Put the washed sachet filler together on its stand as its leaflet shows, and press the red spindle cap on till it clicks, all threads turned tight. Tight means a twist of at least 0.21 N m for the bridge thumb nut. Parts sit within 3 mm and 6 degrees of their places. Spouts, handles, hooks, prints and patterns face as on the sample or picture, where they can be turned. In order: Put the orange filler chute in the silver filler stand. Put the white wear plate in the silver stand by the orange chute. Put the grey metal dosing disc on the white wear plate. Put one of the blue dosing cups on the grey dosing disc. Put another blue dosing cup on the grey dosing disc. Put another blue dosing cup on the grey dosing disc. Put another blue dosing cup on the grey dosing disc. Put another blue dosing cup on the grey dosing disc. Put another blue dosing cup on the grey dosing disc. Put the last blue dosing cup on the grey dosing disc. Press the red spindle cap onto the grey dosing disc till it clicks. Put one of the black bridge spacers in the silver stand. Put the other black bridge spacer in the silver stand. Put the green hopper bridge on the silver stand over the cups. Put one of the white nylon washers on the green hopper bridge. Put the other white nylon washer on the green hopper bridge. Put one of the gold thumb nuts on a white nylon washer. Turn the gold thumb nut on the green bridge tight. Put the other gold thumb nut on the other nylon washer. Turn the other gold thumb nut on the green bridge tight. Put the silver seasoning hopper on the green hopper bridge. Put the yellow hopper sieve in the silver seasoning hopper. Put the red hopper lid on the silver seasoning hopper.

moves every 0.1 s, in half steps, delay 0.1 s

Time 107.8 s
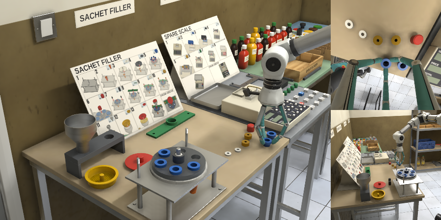C527 R582689571500600500577499564026t500482699i516510699m481511699e656571548

R499430496e524496490
R493406491i482490493e531496487
R477404478
R450418459
R425438439
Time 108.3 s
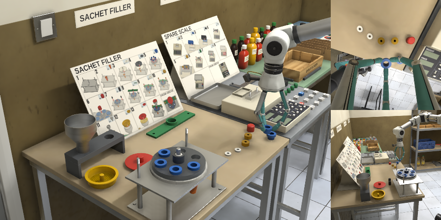C527 R580673569500600500577500564026t500482699i517510699m481511699e661570546

R407450426
R400456418
R398458418
R398458418
R396458418t500513496i481491493m520488492
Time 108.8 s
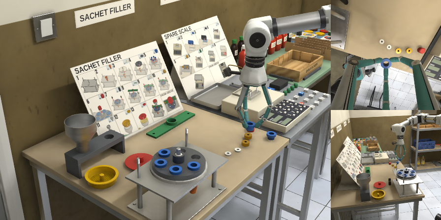C527 R560663554500600500577499564026t500482699i517510699m481511699e649572551

R396456418
R396456416
R398456416m519489493
R398456416
R398458416e385508499
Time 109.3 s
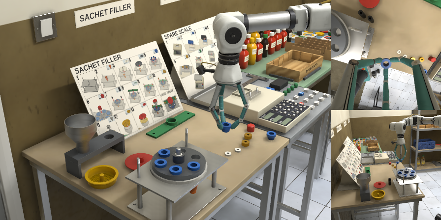C527 R538655537501600500577499564026t500482699i516510699m481511699e626576555

R398462416e384500493
R398466416
R396472416500500502500
R404486421
R416502431
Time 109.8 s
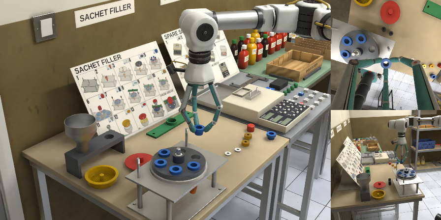C527 R515648520501600500577499564026t500482699i516510699m481511699e600577553

R440522447
R465540468
R485542483m520489492
R497530493
hold
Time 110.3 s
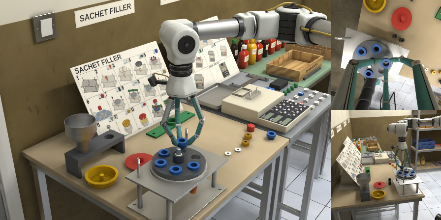C527 R505654511500600500577500564026t500482699i516510699m481511699e585580548

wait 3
R502496498
hold
R504496499
hold
R504496499
